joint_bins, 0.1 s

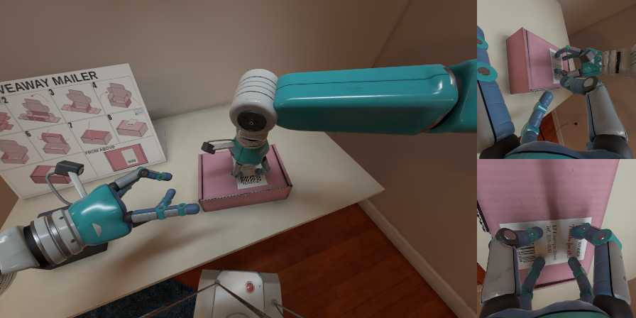R joints 51 12 -76 80 39 -76 113, 425 -34 91, 23 5 -97, 82 -55 17, 52, tips 0 -32 123, 33 0 123, 0 33 123, -33 0 123. L joints -32 16 -21 121 -125 27 -35, 308 116 169, 73 -58 -37, 47 2 88, 19, tips 0 16 123, 96 0 109, 0 -16 123, -94 0 110. Torso joints 633. Base. Head 3 50. Camera 163 -32 427, 64 5 -77, 5 -100 -3

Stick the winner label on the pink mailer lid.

129 130 129 136 128 123 131 108 128 128 128 128 128 128 128 128 128 128 128 128 128 128 128 128 128 128 128 37 128 128 128 128 128 128 128 128 128 128 128 128 128 128 128 128 128 128
